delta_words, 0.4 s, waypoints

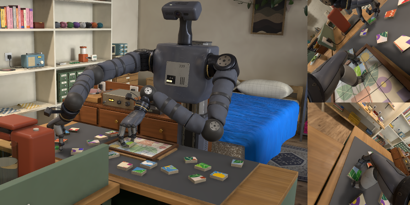R -379 506 1437, 0 100 0, -75 0 66, 54, tips 15 13 124, 24 82 125, 6 82 126, -10 40 66, -21 39 60. L -91 504 1504, 0 100 -1, 65 1 76, 35, tips 15 -23 124, 24 -73 125, 6 -73 125, -10 -43 56, -22 -42 51. Base. Camera 540, 1 22 98, 100 -3 0

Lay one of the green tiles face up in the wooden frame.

R down 13 open 2t500499500i500501500m500500500r500500500l500500500 L down 1 tipaway 0 close 15t501486497i499507499m500507498r500500500l501501501 B500500500
